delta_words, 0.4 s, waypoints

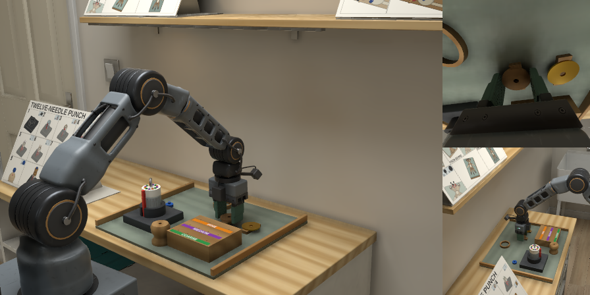R 3 584 1339, 1 100 0, 75 0 -67, 48. Camera 1464, -1 28 96, 100 3 0

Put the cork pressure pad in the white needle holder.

R left 100 up 104 away 11 tipaway 0 close 5
